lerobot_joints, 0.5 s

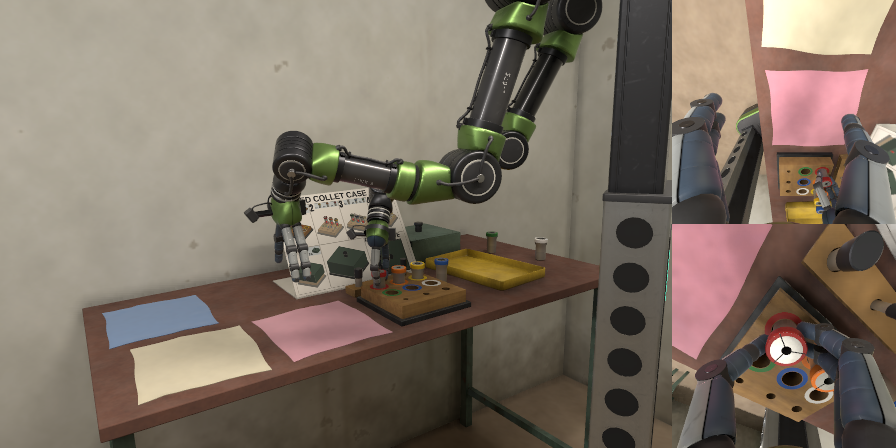R joints -39 20 62 40 -70 100, 447 159 73, 0 0 -100, 32 -95 0, 26, tips 0 -22 144, 12 22 146, -12 21 146. L joints 43 11 95 38 -93 111, 467 492 193, 0 0 -100, 85 -53 0, 126, tips 0 75 145, 12 -74 147, -12 -74 147. Torso joints 832. Base. Camera -179 1237 474, 56 -80 -20, -82 -57 -4
{"right_j1.pos": -38.7, "right_j2.pos": 19.9, "right_j3.pos": 61.6, "right_j4.pos": 39.9, "right_j5.pos": -70.4, "right_j6.pos": 100.0, "right_grip.pos": 21, "right_thumb_x.pos": 0.0, "right_thumb_y.pos": -21.8, "right_thumb_z.pos": 144.3, "right_index_x.pos": 11.5, "right_index_y.pos": 21.9, "right_index_z.pos": 146.0, "right_middle_x.pos": -11.5, "right_middle_y.pos": 21.3, "right_middle_z.pos": 145.9, "left_j1.pos": 43.4, "left_j2.pos": 10.6, "left_j3.pos": 94.9, "left_j4.pos": 38.4, "left_j5.pos": -92.6, "left_j6.pos": 111.0, "left_grip.pos": 100, "left_thumb_x.pos": 0.0, "left_thumb_y.pos": 75.2, "left_thumb_z.pos": 145.4, "left_index_x.pos": 11.5, "left_index_y.pos": -74.1, "left_index_z.pos": 146.5, "left_middle_x.pos": -11.5, "left_middle_y.pos": -74.1, "left_middle_z.pos": 146.5, "t1.pos": 832.3, "forward.pos": 0.0, "left.pos": 0.0, "turn_left.pos": 0.0}

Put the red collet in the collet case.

{"right_j1.pos": -38.7, "right_j2.pos": 19.9, "right_j3.pos": 61.8, "right_j4.pos": 39.8, "right_j5.pos": -70.5, "right_j6.pos": 100.1, "right_grip.pos": 34, "right_thumb_x.pos": 0.0, "right_thumb_y.pos": -31.0, "right_thumb_z.pos": 144.4, "right_index_x.pos": 11.5, "right_index_y.pos": 28.8, "right_index_z.pos": 146.0, "right_middle_x.pos": -11.5, "right_middle_y.pos": 30.4, "right_middle_z.pos": 146.1, "left_j1.pos": 43.4, "left_j2.pos": 10.7, "left_j3.pos": 94.8, "left_j4.pos": 38.3, "left_j5.pos": -92.6, "left_j6.pos": 111.0, "left_grip.pos": 100, "left_thumb_x.pos": 0.0, "left_thumb_y.pos": 75.2, "left_thumb_z.pos": 145.4, "left_index_x.pos": 11.5, "left_index_y.pos": -74.1, "left_index_z.pos": 146.5, "left_middle_x.pos": -11.5, "left_middle_y.pos": -74.1, "left_middle_z.pos": 146.5, "t1.pos": 832.4, "forward.pos": 0.0, "left.pos": -0.1, "turn_left.pos": 0.0}
